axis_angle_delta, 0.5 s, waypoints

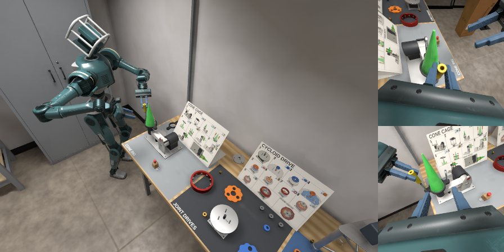R 434 -353 299, 67 46 -58, 56 -83 0, 53. L 474 -218 276, 26 -74 -62, -95 -33 0, 19. Base. Camera 893 -1258 1088, -7 74 -67, 99 13 5

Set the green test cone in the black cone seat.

right position: 0.0 0.0 0.0
left position: 0.0 0.0 -1.5; gripper: 0.9
base: 0.0 0.0 0.0
